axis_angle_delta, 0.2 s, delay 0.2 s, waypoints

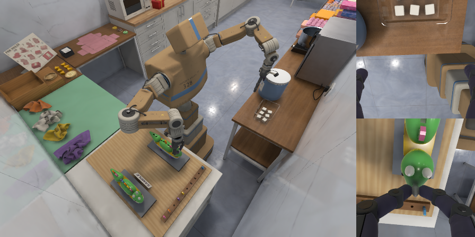R 289 -393 984, -1 1 -100, -9 100 1, 6, tips 0 -12 145, 0 11 146. L 431 358 1042, 0 0 -100, 0 -100 0, 126, tips 0 75 146, 0 -74 147. Base. Camera 642 -726 1915, -44 44 -79, 76 64 -7

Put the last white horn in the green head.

right position: 0.0 0.1 -0.6; rotation: -0.86 -0.28 -0.43 0.3; gripper: 0.0; thumb: 0.0 1.1 -0.5; index: 0.0 -1.8 -0.8
left position: 0.0 -0.1 0.0
base: 0.0 0.0 0.0
